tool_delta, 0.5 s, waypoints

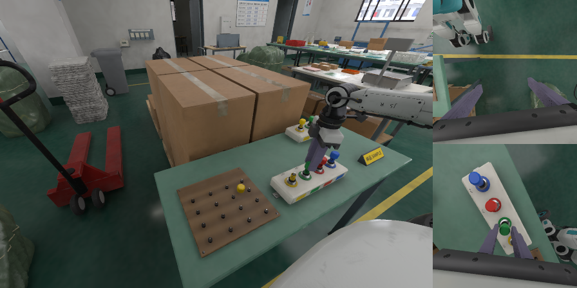R 349 426 458, 0 100 0, -18 0 -98, 35. L -479 248 0, 0 100 0, -82 0 -58, 128. Base. Camera 528, 0 59 81, 100 0 0

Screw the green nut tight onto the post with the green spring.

R499500500500500374500 L500501500500500500500 B500500500
